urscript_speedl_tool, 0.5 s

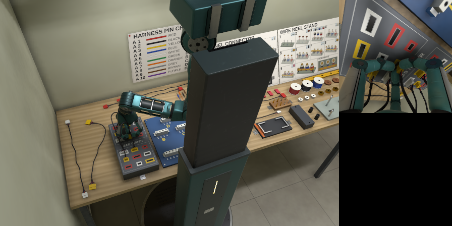R -167 1093 832, 4 97 -22, 36 -22 -91, 12, tips 0 -11 137, 15 9 138, -13 7 137. Base. Camera 1924, 1 75 67, 100 -2 0

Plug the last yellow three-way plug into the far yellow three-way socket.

speedl(in_tool([0.001, 0.000, 0.016, 0.04, -0.01, 0.00]), a=5)
rq_move(241)
set_thumb([0.000, 0.000, 0.000])
set_index([0.000, 0.000, 0.000])
set_middle([0.000, 0.000, 0.000])
set_base([0.000, 0.000, 0.000])
